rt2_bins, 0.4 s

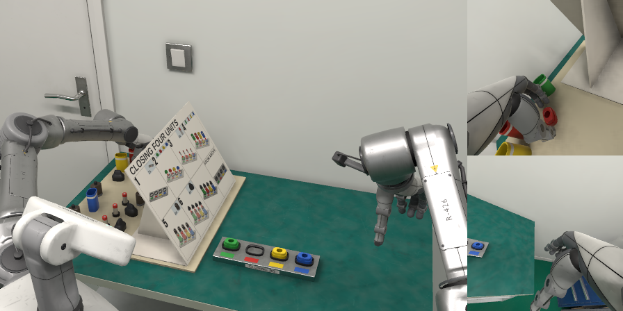R 623 -249 318, 0 0 -100, 100 0 0, 104, tips 9 -10 133, 25 112 135, 7 113 135, -11 113 131. L 717 632 33, 4 0 -100, -100 -1 -4, 49, tips 13 -18 134, 26 -83 135, 7 -83 135, -11 -44 71. Base. Camera -204 -595 959, 64 59 -50, 68 -73 0

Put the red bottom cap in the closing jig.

0 128 128 128 128 128 128 0 128 128 128 128 128 128 128 128 128 128 128 128 128 128 126 128 128 128 165 129 122 128 127 133 128 128 133 128 128 128 128 128 128 128
